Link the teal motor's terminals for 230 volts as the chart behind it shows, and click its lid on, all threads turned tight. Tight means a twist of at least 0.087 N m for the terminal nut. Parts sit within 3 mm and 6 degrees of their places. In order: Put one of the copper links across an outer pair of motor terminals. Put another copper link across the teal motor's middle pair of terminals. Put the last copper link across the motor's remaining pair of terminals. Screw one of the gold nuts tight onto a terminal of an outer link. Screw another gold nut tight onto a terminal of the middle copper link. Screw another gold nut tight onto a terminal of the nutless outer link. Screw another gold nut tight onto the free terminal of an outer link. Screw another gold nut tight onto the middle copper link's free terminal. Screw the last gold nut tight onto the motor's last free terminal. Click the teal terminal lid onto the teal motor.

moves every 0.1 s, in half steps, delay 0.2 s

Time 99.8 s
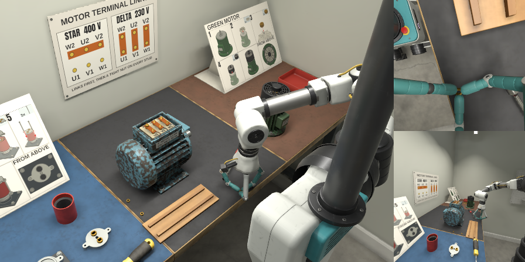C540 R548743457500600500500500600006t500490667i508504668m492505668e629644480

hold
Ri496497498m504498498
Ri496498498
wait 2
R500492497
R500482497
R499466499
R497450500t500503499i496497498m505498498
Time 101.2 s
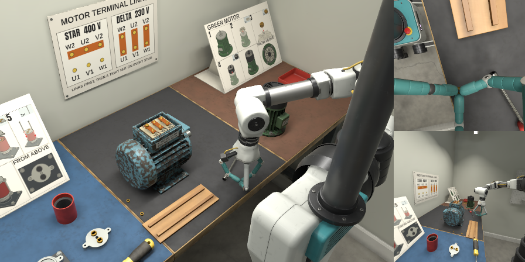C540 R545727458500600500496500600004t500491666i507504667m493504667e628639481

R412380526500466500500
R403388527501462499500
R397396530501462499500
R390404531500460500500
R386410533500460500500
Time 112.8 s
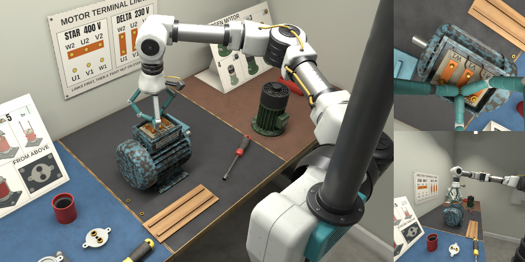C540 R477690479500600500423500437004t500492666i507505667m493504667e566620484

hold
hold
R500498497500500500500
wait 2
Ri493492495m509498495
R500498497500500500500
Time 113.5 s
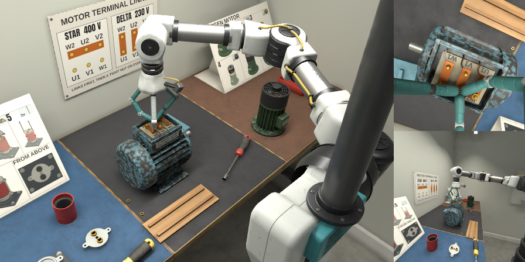C540 R477690479500600500420500440004t500492666i507505667m493504667e566620484

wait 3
R500498497500490500500i493493495
R500498497500450500500t500503499i497497498m504499498
R499500496500406500500t500499500i500500501m500500501
R499500496500374500500i501501500m499501500
R500500497501362499500t500498500i502501500m498501500
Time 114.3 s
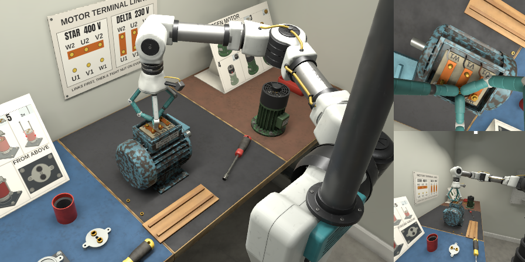C540 R477690479500600500445500417004t500492666i508504667m493505667e566621484

R500500497501356499500t500497500i502501500m497502500
R500500497500354500500t500496501i503501500m497502500
R500498497500354500500t500497500i502501500m498501500
R501498499500354500500t500499500
R500498497500354500500m499500500e500500500
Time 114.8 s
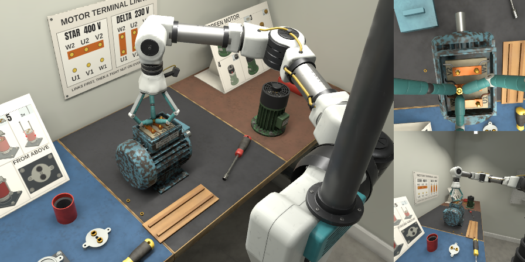C540 R477691479500600500547500412012t500487666i511506667m490507667e566623484

R500498497500354500500t500500501
R500496497500354500500t500499501m499500500
R501498496500354500500
R501498499500354500500
R501498499500356500500
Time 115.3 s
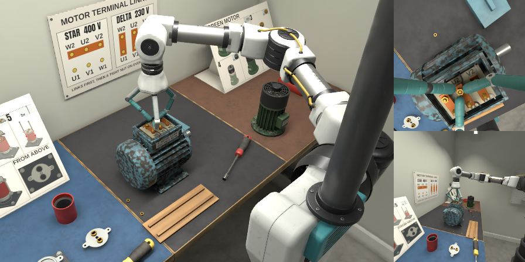C540 R477691479500600500600500491014t500487667i511506667m489507667e566623484

R499498499500356500500
R500498497500354500500
R499496496500354500500
R500496497500354500500
R499496499500354500500
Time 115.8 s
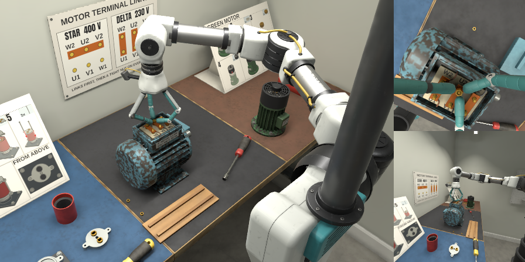C540 R477691480500600500553500585014t500487667i511506667m489507667e565625485

R499498499500354500500e500498500
R497498497500354500500
R499498496500354500500
R499498496500354500500
R500498497500360500500t500502500i498499500m501499500
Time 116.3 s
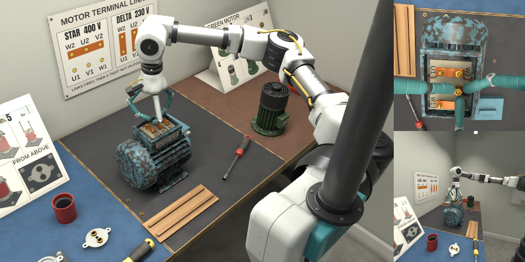C540 R477691480500600500449500586014t500487667i511506667m489507667e565625484

R500498497500394500500t500505500i496498500m504497500
R500498497500436500500
R500498497500472500500t500499500i496498500m504498500
Ri496498500m504498500
Rt500502499i499500499m501500499
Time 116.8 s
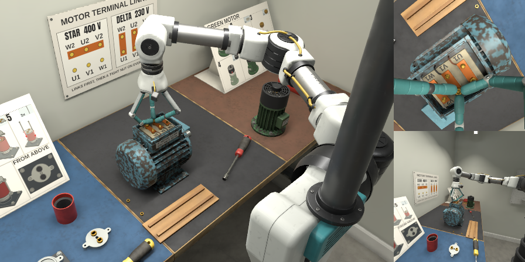C540 R477690479500600500405500532006t500489668i508504667m492504667e565626485

Rt500506497i496498497m504498497
hold
R500500497500504500500m504497497
R500500497500544500500t500504499i495497497m505497497
R500500497500592500500t500505498i494496497m506496496
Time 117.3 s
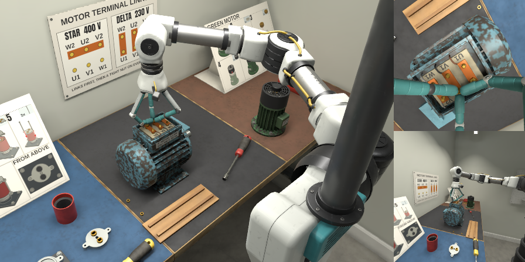C540 R477690480500600500406500533004t500491666i507504667m493505667e565626485

R500500497500628500500i494496496m507496496
R500500497500644500500t500506497i493495496m508495495
R501500496500648500500e500494500
R501500496500648500500
R501500496500648500500
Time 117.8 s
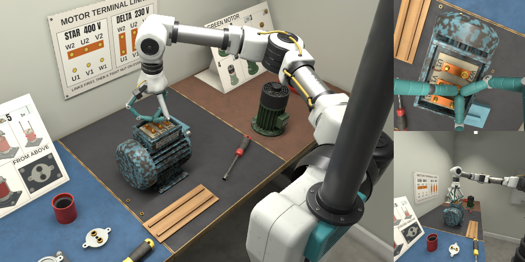C540 R477691480500600500472500596004t500492666i506505667m492504667e565625485

R500500494500648500500
R500500494500648500500
R500500494501648499500
R499500493501648499500
R497500494501648499500
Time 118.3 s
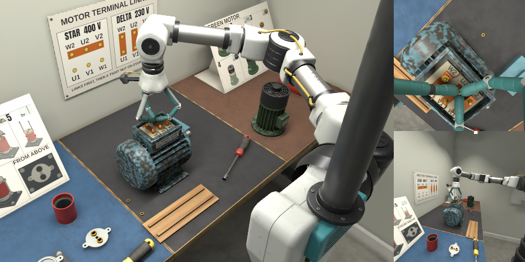C540 R477691480500600500566500575004t500492666i506505667m492504667e566625485

R497500494501648501500e500494500
R497500494501648501500
R497500494501648501500i494493496m509496495
R496500496500648500500
R496500496500648500500
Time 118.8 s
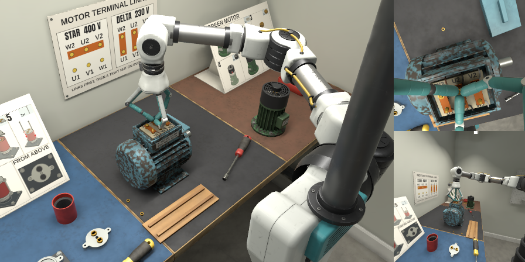C540 R477691479500600500597500475004t500492666i506505667m492505667e566623485

R496500496500648500500
R494500497500648500500e496492499
R494500497500648500500
R494500497500648500500
R496500499500648500500
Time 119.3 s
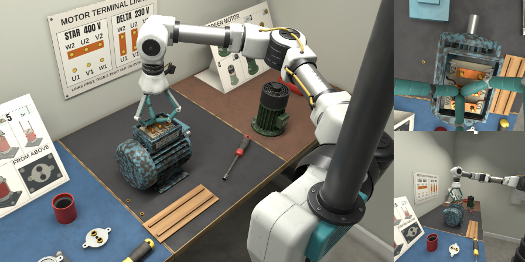C540 R477691479500600500520500402004t500492666i507505667m493505667e566622484

R496500499500648500500
R497500500500644500500
R497500500500604500500
R499500499500556500500
hold
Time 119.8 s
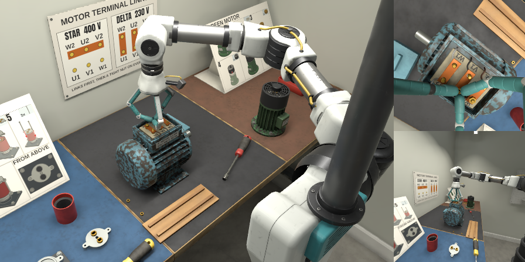C540 R477691479500600500426500433004t500492666i507505667m493505667e565621484

hold
hold
R499498499500452500500t500504498i494494496m507498496
R500498497500402500500t500502500i498498499m503499499
R500498497500366500500t500499500i501500500m499500500e501504501
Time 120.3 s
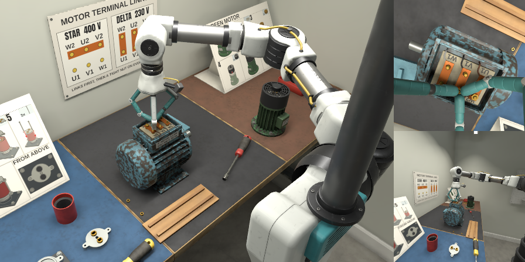C540 R477691479500600500424500435004t500492666i507505667m493504667e565621484

R500498497500356500500i501501500m499501500
R499498499500354500500t500497500i502501500m498501500
R500498497500356500500t500497500i502501500m497502500
R500498497500356500500t500497500i502501500
R501498499500354500500t500499500
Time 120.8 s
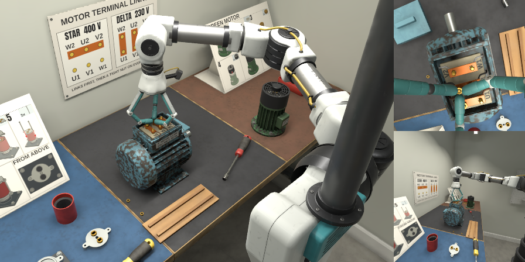C540 R477691479500600500518500402009t500489666i509507667m491506667e566623484

R501496499500354500500i502500500m499501500
R501496499501354499500t500499501m499500500e500502500
R500498497501354499500
R500498497500354500500t500499501
R500498497500354500500m499500501
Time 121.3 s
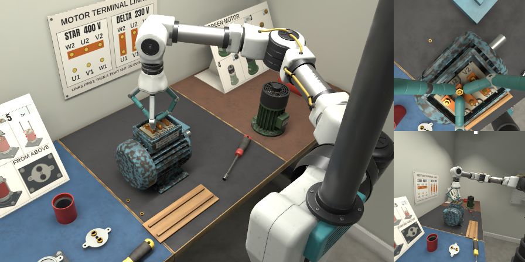C540 R477691480500600500596500472013t500487666i511507667m489507667e566623484

R500498497500354500500
R500498497500354500500
R499498496500354500500
R499498499500354500500e500498500
R500498497500354500500
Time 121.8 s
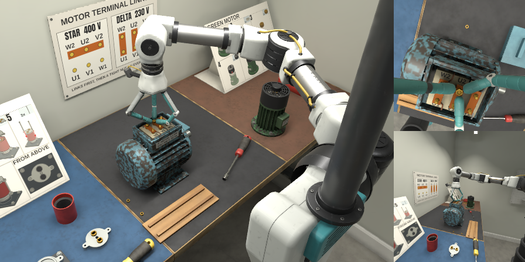C540 R477691480500600500569500572014t500487667i511507667m488507668e565625485

R500496497500354500500
R499496496500354500500
R499498499500354500500
R499498499500354500500
R500500497500356500500
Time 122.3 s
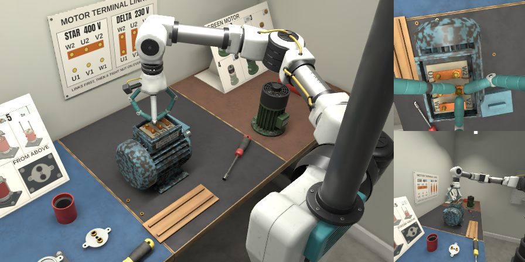C540 R477691480500600500467500594014t500487667i511507667m488506668e565625485

R499500496500362500500t500502501i498499501m503499500
R499500496501398499500t500504501i496498501m505498500
R499498496501438499500t500505500i496497500m505497500
R500498497t500499500i495497500m504497500
Ri496497499m500500499
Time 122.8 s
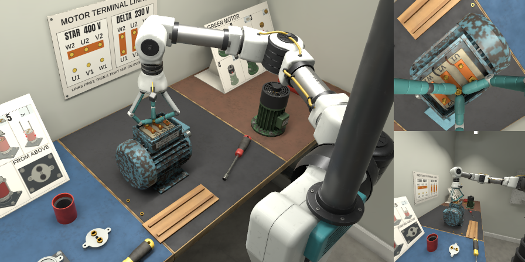C540 R477691479500600500406500534007t500489668i508505668m492505668e565626485

Rt500503498i498499498m503498497
Rt500508497i496498497m505497497
R501500499500500500500t500507497m505497497
Rm506496497
R500500497i494496496m506495496
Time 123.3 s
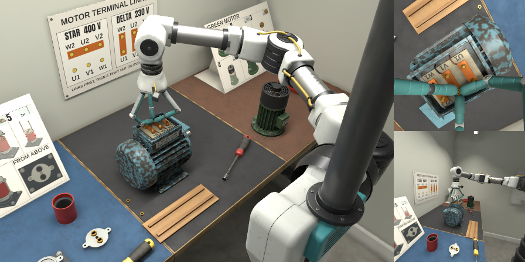C540 R477691479500600500405500530005t500491666i507505667m492505668e565626484

R500500497500508500500t500505498m507495496
R500500497500550500500t500505497i493495495m508495495
R500500497500596500500t500506497i492495495m509494494
R500500497500630500500e500496500
R500500497500644500500
R500500497500648500500
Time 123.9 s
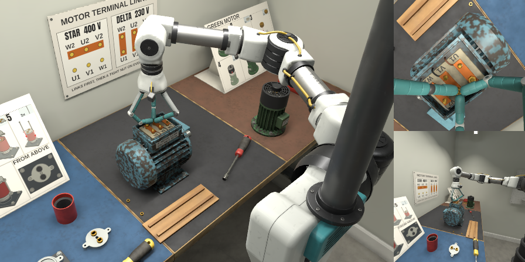C540 R477691480500600500421500561005t500491666i507505667m492505668e565626484

R501500496501648501500
R501500496501648501500
R500500494501648501500
R500500494500648500500
R500500494500648500500e503492500
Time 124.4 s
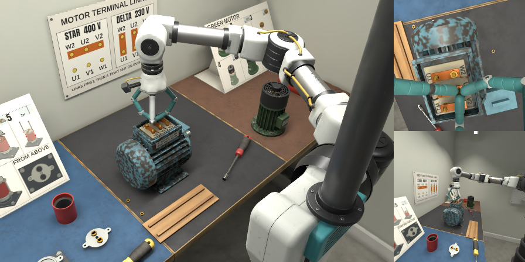C540 R477691480500600500518500598005t500491666i507505667m492505668e566625485

R499500493500648500500
R497500494501648501500
R497500494501648501500
R497500494500648500500
R497500494500648500500
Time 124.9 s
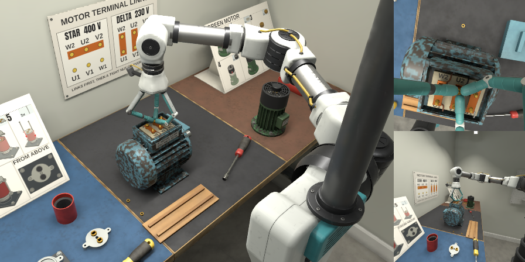C540 R477691480500600500596500527005t500492666i507505667m492505668e566624485

R496500496500648500500
R496500496501648499500
R496500496500648500500
R494500497500648500500
R494500497500648500500e496492499
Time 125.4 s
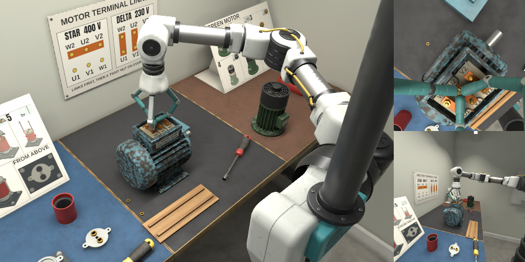C540 R477691479500600500567500426005t500492666i507505667m492506668e566623485

R494500497500648500500
R496500499500648500500
R496500499500648500500
R497500500500640500500
R497500500500600500500
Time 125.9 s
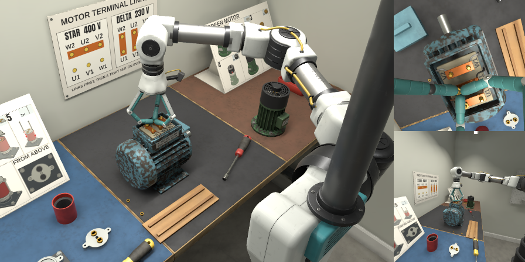C540 R477691479500600500464500407005t500491666i507504667m493506667e566622484

hold
R499500499500518500500
hold
hold
R499498499500452500500t500505498i493496496m507495496
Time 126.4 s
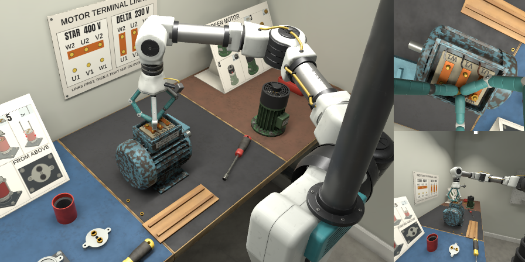C540 R477691479500600500421500439005t500491666i507504667m493506667e566621484

R499496499500402500500t500502499i498499499m502498499
R499496499500366500500t500499500i501500500m500501500
R499496499500356500500t500498500i502500500m499502500
R500498497501356499500t500497500i502500500m497502500e500502500
R503498497501354499500t500497500i502500499m497502500
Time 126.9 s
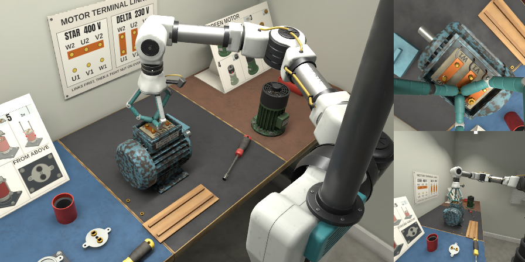C540 R477691479500600500465500406005t500491666i508506668m493505667e566623484

R501496496500354500500m497501500
R500498497500354500500i502501500
R501498499500354500500m498500500
R501498499500354500500t500499501
R501498499500354500500
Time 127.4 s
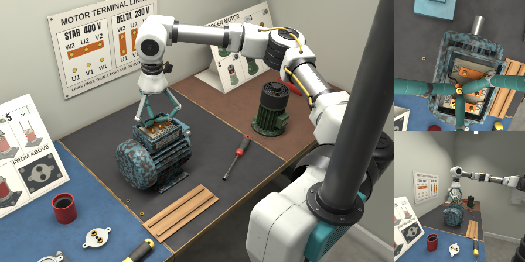C540 R477691479500600500567500426013t500487666i511506667m489507667e566623484

R500498497500354500500
R500498497500354500500e497500500
R500496497500354500500
R500496497500356500500
R500498497500356500500
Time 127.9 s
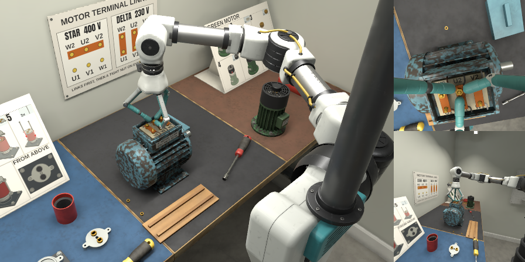C540 R477691479500600500597500526014t500487667i511507667m488507667e566624485

R499498499500354500500
R497498497500354500500
R499496496500354500500
R500498497500354500500
R500498497500354500500
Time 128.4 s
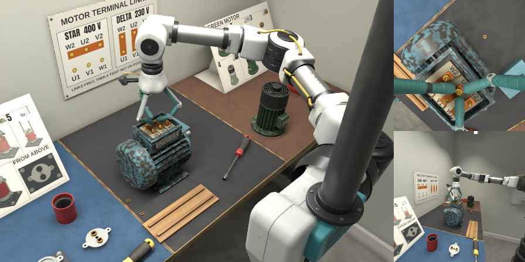C540 R477691480500600500521500598014t500487667i511507667m488507667e565625485

R500500497500354500500
R499500496500354500500e500500500
R499502496500362500500t500503500i498499500m502499500
R500500497500398500500t500505500i496498500m504497500
R500500497500440500500t500505500i496498500
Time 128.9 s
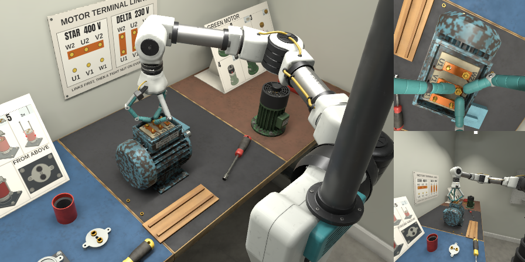C540 R477691480500600500423500563014t500487667i511507667m488507667e565626485

R500498497500474500500t500499500i496497500m504497500
R499500499i496497500m501500500
Rt500504498i497498498m504498498
Rt500507497i496498497m504498497
Rt500506498
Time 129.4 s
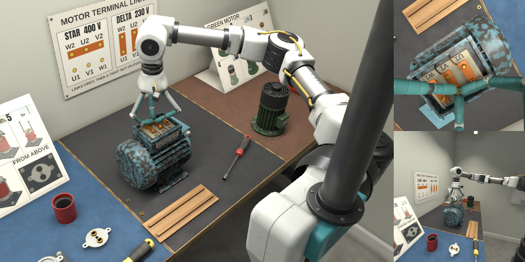C540 R476691479500600500405500531006t500488667i507504668m492504668e565626485

R500500497501508499500i495497497m505496497
R500500497501546499500t500505498i495496496m506496496
R500500500500590500500i494496496m507495496
R501500499500622500500t500506497i493495495m508495495
R501500499500634500500
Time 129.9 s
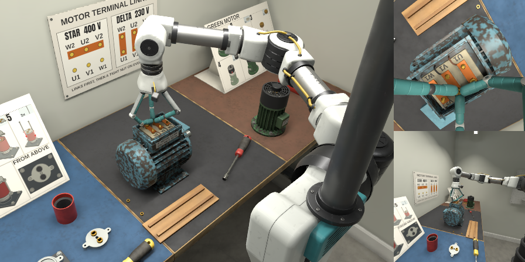C540 R477691479500600500414500551005t500491666i507504667m492505668e565626484

R501500499500636500500t500507496i492495494m509494494
R501500496501636501500t500508496i491494494m510493493
R501500496501636501500e504496501
R501500496500636500500t500509495i490493493m511492492
R501500496500636500500
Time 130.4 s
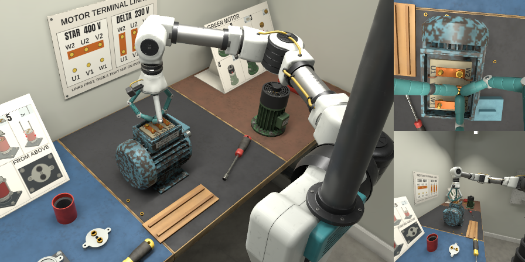C540 R477691480500600500488500599004t500491666i506505667m492506667e565625485

R500500494500636500500t500510495i489492493m513491492
R500500494501636501500t500510494i489491492m514491491
R499500493501634501500t500510494i488490491
R499500493500634500500t500511494m515491490
R497500494500636500500t500511493i487489490m516491489e499492499
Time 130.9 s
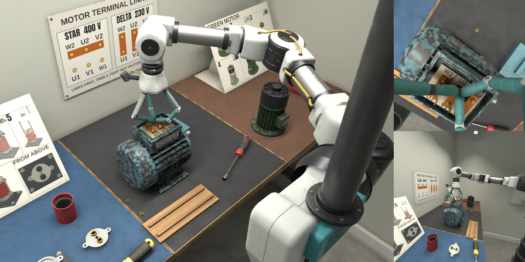C540 R477691480500600500578500562004t500492666i506505667m492505667e566625485

R497500494500636500500
R496500493503636500500t500513492i486488489m517490489
R496500493501636501500
R494500494500636500500t500514492i484488489m519490488
R496500496500636500500t500514491i483488488m519489487
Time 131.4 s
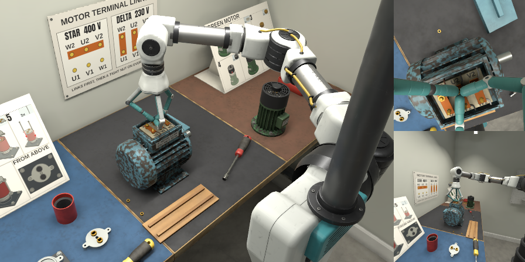C540 R478691480500600500594500466004t500492666i506505666m492505666e566623484

R494500497500636500500
R494500497500636500500t500515490i482487487m520489486
R494498497500628500500
R494498497500590500500
hold
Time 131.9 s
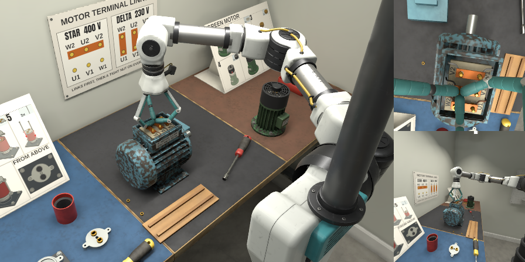C540 R477691479500600500520500402004t500492666i506505666m493505666e566623485

R496500499501516499500
hold
hold
hold
R496500499501522501500
